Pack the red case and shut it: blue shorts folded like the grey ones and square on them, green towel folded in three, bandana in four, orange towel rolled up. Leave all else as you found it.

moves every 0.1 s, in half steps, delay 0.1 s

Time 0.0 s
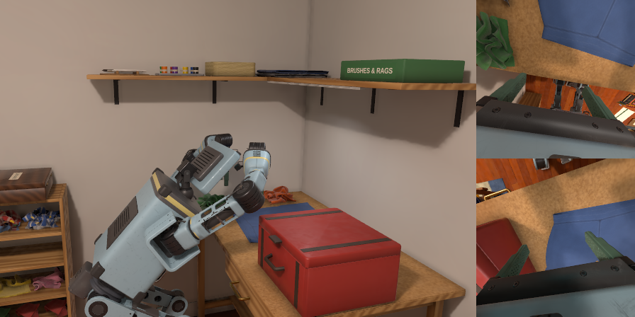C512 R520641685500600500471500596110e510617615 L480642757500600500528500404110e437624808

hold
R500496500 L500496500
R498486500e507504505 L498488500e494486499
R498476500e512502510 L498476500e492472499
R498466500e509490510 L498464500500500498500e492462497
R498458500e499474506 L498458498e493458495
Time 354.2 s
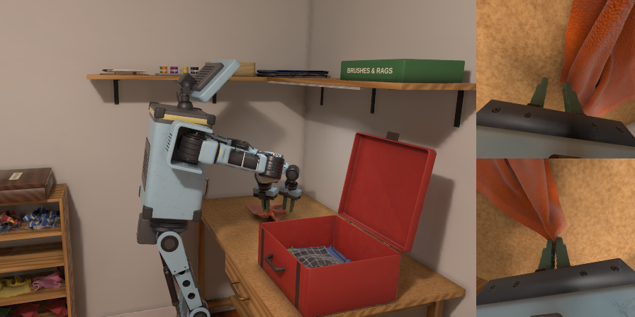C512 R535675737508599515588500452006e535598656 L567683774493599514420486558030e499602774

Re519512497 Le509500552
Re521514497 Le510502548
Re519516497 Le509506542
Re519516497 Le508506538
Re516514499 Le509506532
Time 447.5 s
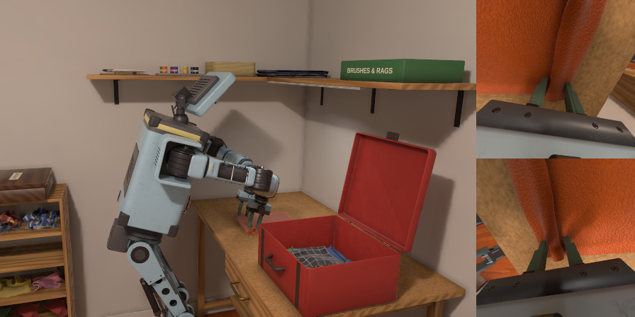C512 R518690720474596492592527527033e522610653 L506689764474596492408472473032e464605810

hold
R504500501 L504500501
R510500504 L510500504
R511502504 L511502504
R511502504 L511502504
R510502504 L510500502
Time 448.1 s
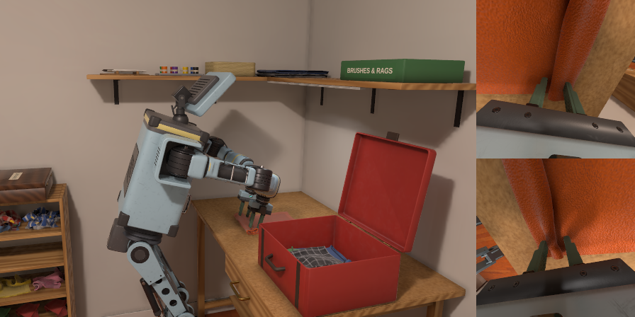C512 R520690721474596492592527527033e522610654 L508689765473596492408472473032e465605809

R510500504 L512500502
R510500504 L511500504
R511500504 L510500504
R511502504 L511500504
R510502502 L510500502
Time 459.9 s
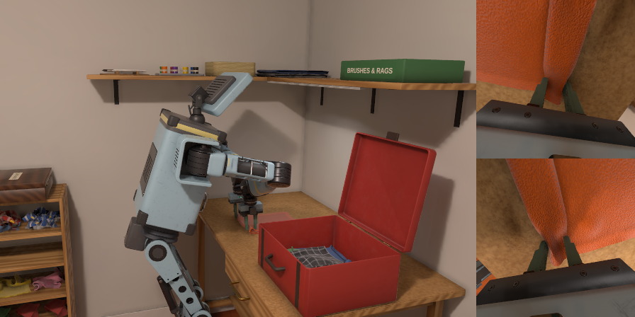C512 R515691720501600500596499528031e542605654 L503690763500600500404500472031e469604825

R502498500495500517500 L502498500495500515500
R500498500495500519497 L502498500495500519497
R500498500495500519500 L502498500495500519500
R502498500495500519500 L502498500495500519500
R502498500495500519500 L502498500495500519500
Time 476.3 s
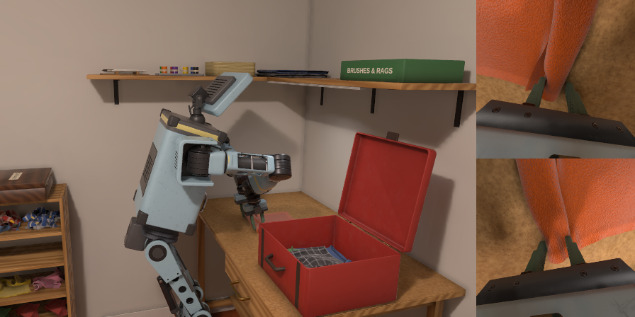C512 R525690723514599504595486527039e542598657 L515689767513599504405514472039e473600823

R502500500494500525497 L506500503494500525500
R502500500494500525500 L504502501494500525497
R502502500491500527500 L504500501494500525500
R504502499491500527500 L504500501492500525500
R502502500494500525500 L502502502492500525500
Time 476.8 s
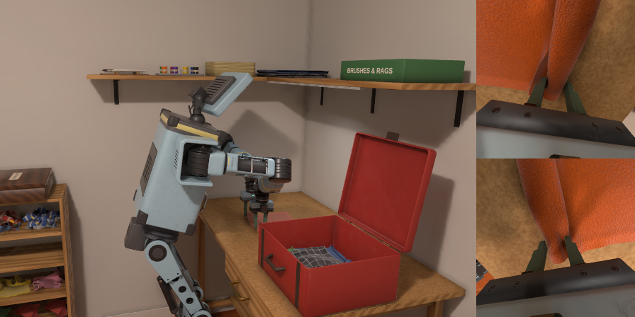C512 R526689723489599497596511527036e542602656 L516689767489599497405489472036e478599820

R500504500494500525500 L502500502494500525500
R500504500491498527500 L504498501494500525500
R500502498492500525500 L504500501494500523500e522504479
R498504498495500515500
L502500500
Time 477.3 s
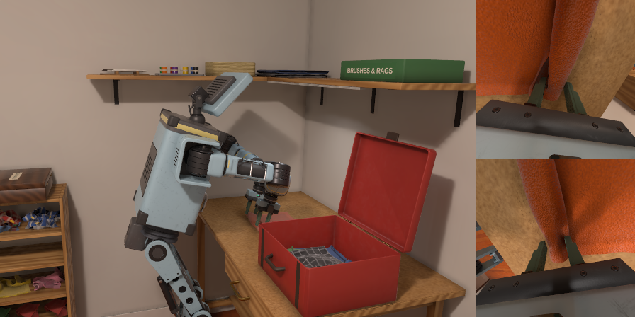C512 R528689723468594491591533526036e540607657 L517689767467594491410466473036e483601815

L498500502500500500500
L500500500
hold
hold
R498502500502500490500 L498502500501500492500
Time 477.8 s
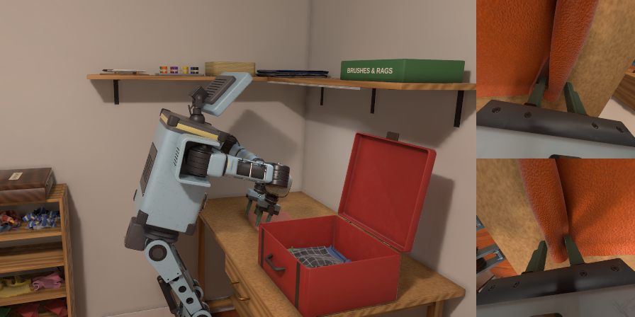C512 R527689723467594491590534526036e540608658 L517689767467594490410466473036e483601815

R496504499505500481497 L496504499505500483497
R496506499506500479509 L494504499506500479500
R496506499506500479500 L494506499506500479500
R496504497506500479500e504478499 L496506499506500479500
R496504497506500479497 L496504499506500479500
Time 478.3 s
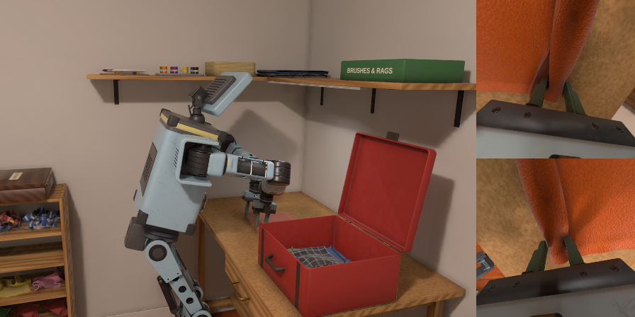C512 R526690723486599496595515528035e542603656 L516690767486599496405485472033e478599819

R496506499506500479509 L494504499506500479500
R496506499506500479500 L494506499505500481500
R496504499506500479500 L494504499507500481500
R496504499505500481497 L494504499508500479500
R496502499505500481500 L494504499506500479500
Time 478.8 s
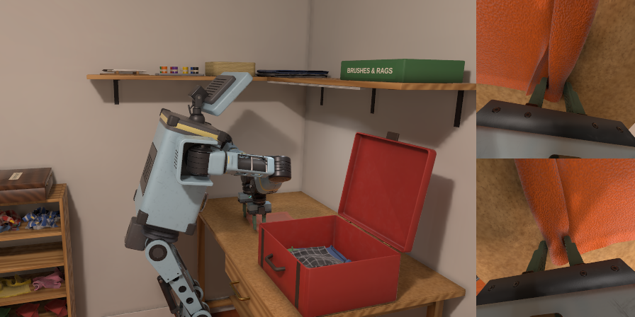C512 R525692723506600502596494528032e542599657 L515691767506600502404506472033e474600822

R496502499505500481497 L494502499503500482496
hold
R500500500500500502497 L500500500500500502497
R502498500499500508500 L504498501499500506500
R502498500499500508497 L504496501499500508497
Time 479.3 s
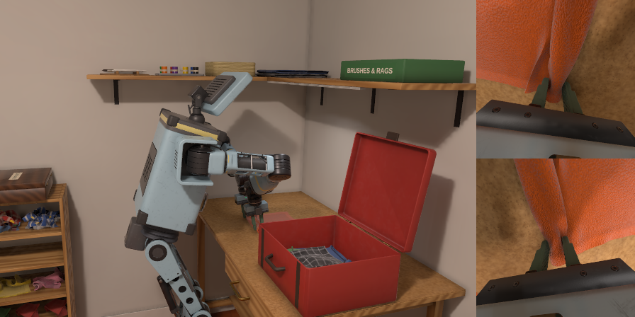C512 R525691723512599504595488528026e542598658 L514691767512599503405512472027e473600823

R502498500497500506500 L504496501499500508500
R502498500497500508497 L504498501499500506497
R504498501499500508500 L504498501497500506500e509490497
R504498501499500506497 L504498501497500506497
R504498501499500506500 L504498501499500506500
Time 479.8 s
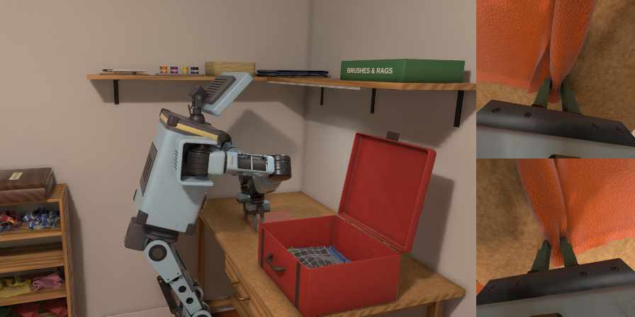C512 R525690723505600502596494528021e542598657 L515690767505600501404506472020e475598822

R504498503499500506497 L504498503499500506497
R502498502497500508500 L502498502499500508500
R502498500497500506500 L502498500499500506500
R502500500499500504500
L500500500500500502500
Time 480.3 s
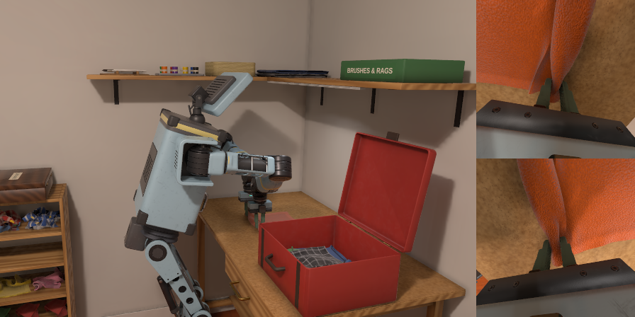C512 R526690723500600500596500528019e543599657 L515689767500600500404500472018e476598821

hold
hold
R494498499500500498500e499490504 L494498499500500498500
R490494496 L489496496
R489492496501500496500 L487494496501500496500
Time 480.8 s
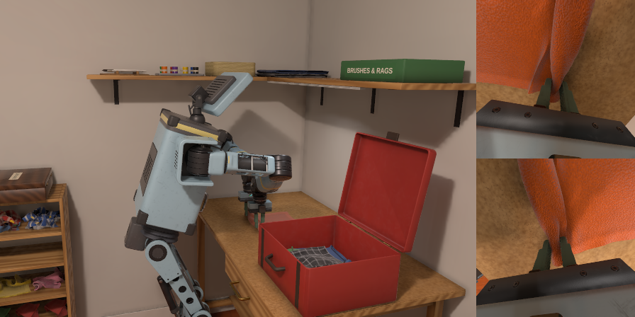C512 R525689723501600500596499528019e543597657 L514688767501600500404501472017e475597822

R490494496 L487494496
R490494498500500498500 L488492498500500498500
R488494498501500496500 L486494498500500498500
R484496497 L483496495500500498500
R485498495 L481498495500500498500
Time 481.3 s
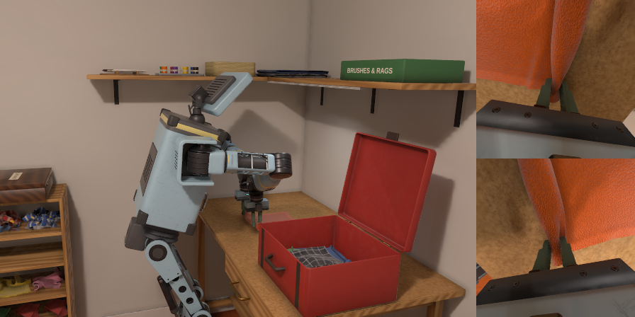C512 R522687722504600501596496528019e543596657 L510687765503600501404503472017e473597823

R483500495 L481500495
R483500495 L481500495
R483500495500500500500 L481500495
R483500495500500498500 L481500495500500498500
R483500495 L481500495
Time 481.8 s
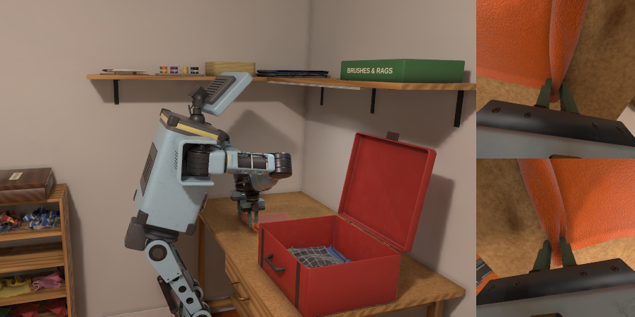C512 R517687720504600501596495528019e542596658 L505687764504600501404505472017e471598824

R483500495 L479500494
R483500493 L481500495
R485500493 L481500495
R490500496
L496500499
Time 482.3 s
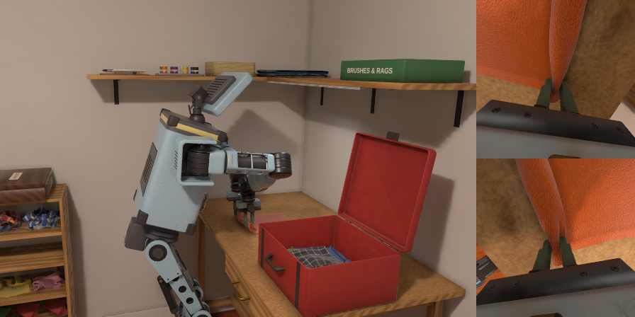C512 R513687719505600501596495528019e542596658 L500687763505600501404505472017e469599825

hold
hold
R502500500498500510500 L502500500498500510500
R502500502495500519500 L504500501495500519500
R502500500494500525500 L506500501494500523500
R502498500494500525500 L504500503494500525500e520490489
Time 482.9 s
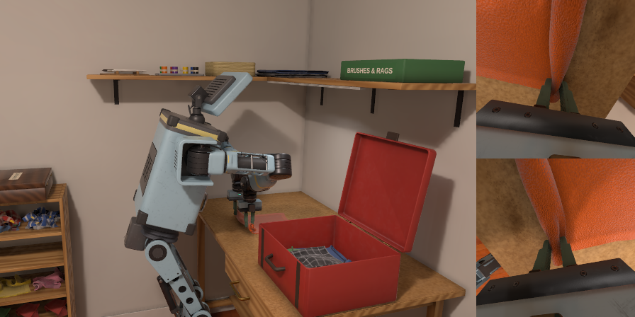C512 R513687719495600499596505528019e543598656 L501687763495600499404495472017e472598824

R504498501494500525500 L504498501494500525500
R502498500494500525500 L506496501494500525500
R502498500494500525500 L504498501492500525500
R502498500492500525500 L504498501492500523500
R502496502492500523500 L504498503494500523500
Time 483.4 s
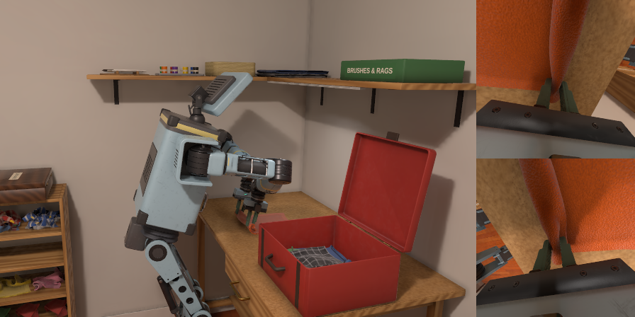C512 R514687719471595492592530527018e542604654 L502686763472595492408470473017e476598821

R502496502494500523500 L506498503494500525500
R504500501494500525500 L506500501494500525500
R504504501494500525500 L506504501494500525500
R504504501494500525500 L508504501492500525500
R504504501492500525500 L508504503492500523500
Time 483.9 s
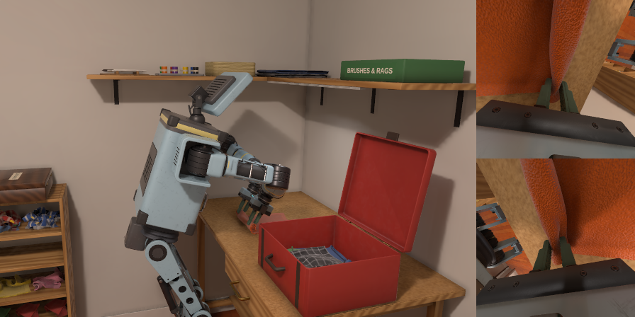C512 R515687720450585486582552524018e540611657 L503686764450585485418448476017e482602816

R504504503492500525500 L506504503494500523500e525516474
R506502503494500525500 L506504501494500525500
R506504501494500525500 L508504501494500525500
R506502501492500523500 L508502501494500523500
R502500500496500513500 L502502502496500513500
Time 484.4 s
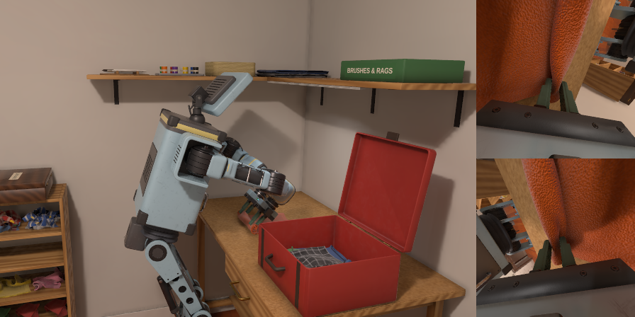C512 R517688720431570480567572520018e534618665 L505687764431570480433428480017e488608808

hold
L500500500
hold
R502502500
R508502501500500502500 L506502503500500502500
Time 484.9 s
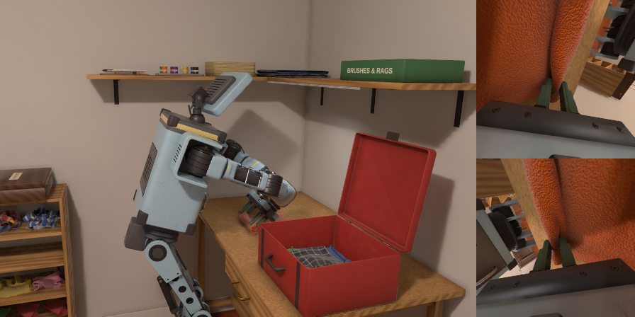C512 R517688720429567480564574519018e533619665 L506687764429567479436426481017e488609807

R510500504 L510500504
R511500504500500502500 L512500502500500502500
R513500504497500504500 L514500502499500504500
R513502504 L513502504
R513502504500500502500 L513502504500500502500
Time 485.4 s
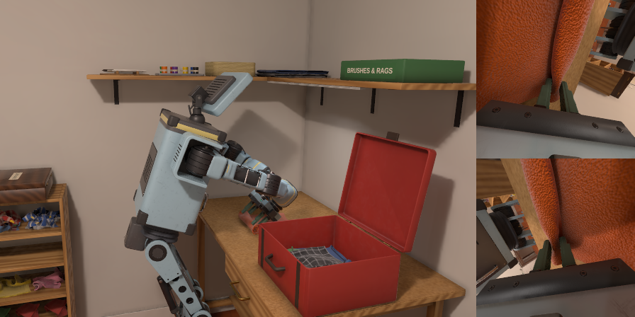C512 R520688721427565479562576518018e531620670 L508687765427565478438424482017e490611804

hold
L502500500
hold
hold
R504500501501500494504 L502500500501500494505
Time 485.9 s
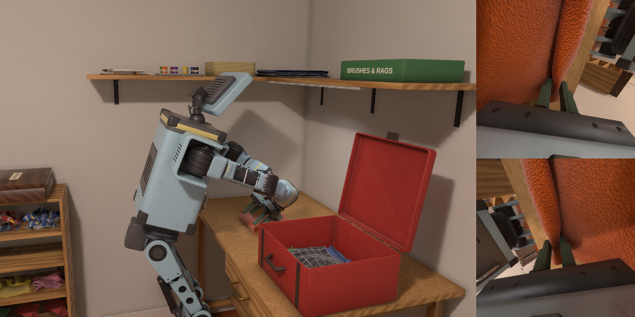C512 R521688722427564479562576518018e530620671 L510687765427564478438423482017e491611803

R504500501502500488508 L504500501504500489509
R504500501504500487500 L504498501504500487500
R504500501504500487504 L504498501504500487504
R506498501505500485500 L504500503505500485500e493480515
R506500501505500485504 L504500501503500484504
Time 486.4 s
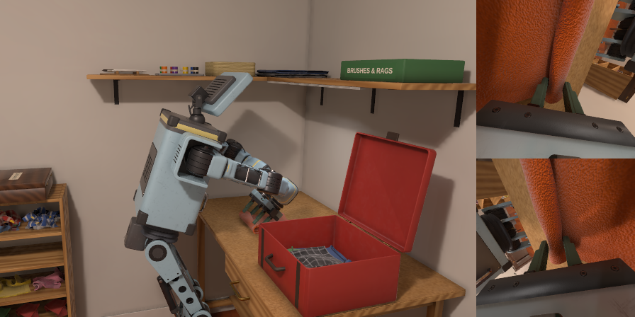C512 R522688722435574481571567521030e534616666 L511687766435574481429433479030e489607807

R506498503504500487500 L506498501502500486500
R504500501502500486504 L504500501504500487504
R506500501502500486500 L506500501504500487500
R508498501504500489503e509482493 L508500503504500489503
R510498504504500490500e509482493 L508498503504500490500
